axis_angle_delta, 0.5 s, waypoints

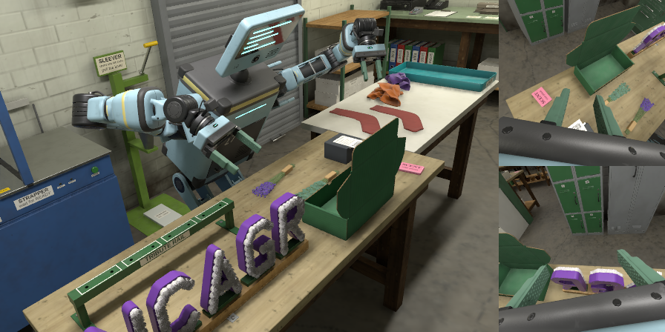R 521 -401 361, 82 21 -53, 25 -97 0, 110. L 479 331 367, 48 -50 -72, -71 -70 1, 40. Base. Camera 1173 -1046 829, -62 63 -47, 74 67 -7

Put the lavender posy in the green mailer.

right position: 0.0 -0.1 -0.1
left position: 0.0 -0.1 0.0; rotation: 0.55 -0.40 -0.74 0.2
base: -0.1 1.9 0.0
